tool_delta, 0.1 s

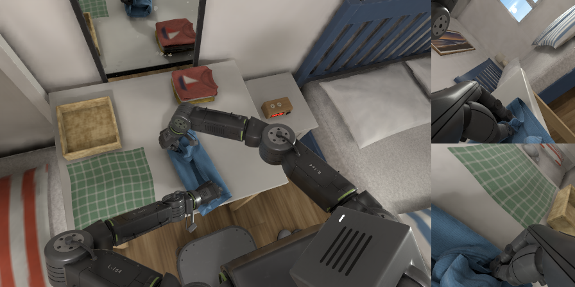R -19 917 373, 29 95 11, -89 31 -34, 0, tips 13 34 105, 20 37 104, 7 42 106, -8 36 47, -18 35 43. L 143 926 200, 38 90 21, -79 44 -44, 0, tips 12 -33 105, 22 -39 105, 6 -41 106, -8 -36 47, -18 -35 43. Base. Camera 1748, 14 91 39, 99 -15 0

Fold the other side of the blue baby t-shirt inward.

R500500500500500500501t502524489i496492496m497487493r500499501l500500500 L500500500t503477490i494509496m498511493r500500500l500500500 B500500500
